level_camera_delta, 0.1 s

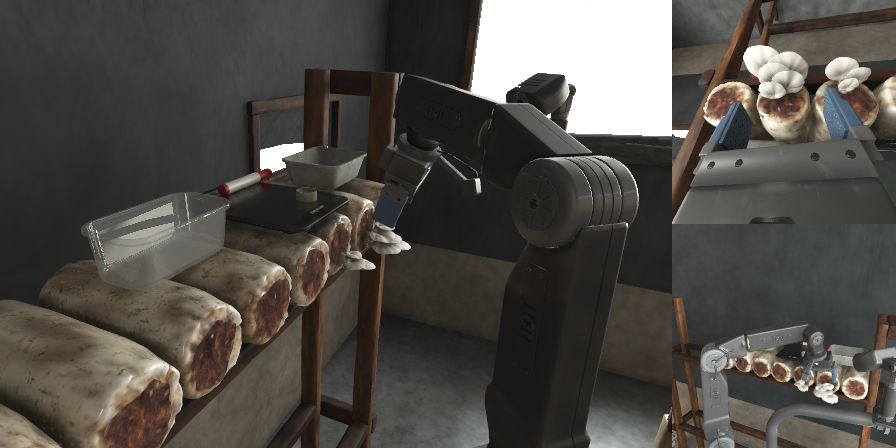R 107 237 739, -25 94 24, -39 13 -91, 89. Camera 342, 1 35 94, 100 -3 0

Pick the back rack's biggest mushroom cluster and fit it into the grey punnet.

R501500506499506501500
